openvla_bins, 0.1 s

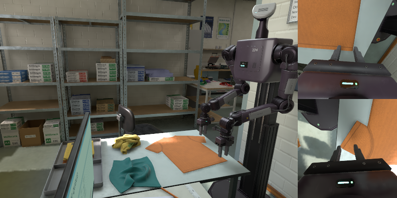R 429 270 1494, -1 97 24, -87 11 -49, 41. L 470 351 1193, -1 97 24, 92 -9 39, 40. Base. Camera 662, 2 -97 -24

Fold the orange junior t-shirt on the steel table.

127 131 127 128 134 129 94 128 129 128 128 128 128 94 128 128 128
